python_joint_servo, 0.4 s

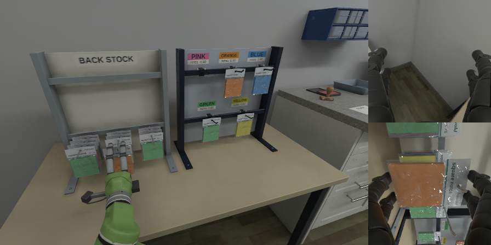R joints -49 -6 59 72 -37 -58 56, 597 163 128, 98 20 0, 0 0 100, 112, tips 18 -63 147, 18 65 147, -18 64 147, -18 -63 147. L joints 58 22 74 94 122 145 -135, 324 587 371, 52 83 -20, 85 -48 21, 126, tips 18 74 147, 18 -74 147, -18 -74 147, -18 74 147. Torso joints 373. Base. Head -5 27. Camera 123 -6 510, 89 -8 -46, -9 -100 0
right.servo_j([-0.852, -0.098, 1.033, 1.255, -0.650, -1.006, 0.973])
right.gripper.move(0.112)
right.move_thumb(0.018, -0.063, 0.147)
right.move_index(0.018, 0.065, 0.147)
right.move_middle(-0.018, 0.064, 0.147)
right.move_ring(-0.018, -0.063, 0.147)
left.servo_j([1.009, 0.388, 1.283, 1.638, 2.133, 2.525, -2.362])
left.gripper.move(0.126)
left.move_thumb(0.018, 0.074, 0.147)
left.move_index(0.018, -0.074, 0.147)
left.move_middle(-0.018, -0.074, 0.147)
left.move_ring(-0.018, 0.074, 0.147)
torso.move(0.373)
base.move(0.000, 0.000, 0.000)
head.move(-0.087, 0.472)

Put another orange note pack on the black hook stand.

right.servo_j([-0.871, -0.289, 1.144, 1.448, -0.568, -1.105, 0.902])
right.gripper.move(0.098)
right.move_thumb(0.018, -0.051, 0.149)
right.move_index(0.018, 0.045, 0.150)
right.move_middle(-0.018, 0.046, 0.150)
right.move_ring(-0.018, -0.042, 0.149)
left.servo_j([1.006, 0.388, 1.284, 1.638, 2.131, 2.524, -2.362])
head.move(-0.088, 0.474)
